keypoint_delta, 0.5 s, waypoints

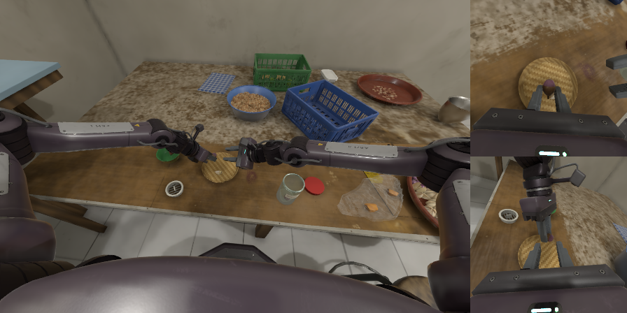R -30 502 401, -76 52 39, 18 -40 90, 31. L -108 572 438, 46 83 31, 72 -15 -67, 24. Base. Head 5 52. Camera 670, 0 79 61, 100 0 0

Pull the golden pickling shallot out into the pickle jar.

R470519520503508480479495474 L469508481530469509577433521 B500500500
